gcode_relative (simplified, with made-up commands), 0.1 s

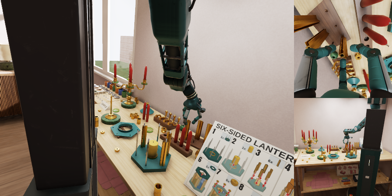R 436 391 138, 1 7 -100, -92 39 2, 42, tips 0 -29 153, 26 15 152, -26 15 152. Base. Camera -31 -346 544, 24 91 -33, 97 -23 9

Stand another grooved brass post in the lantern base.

G91 G1 X0.0 Y0.0 Z0.0 A0.0 B0.0 C0.0 S42.8
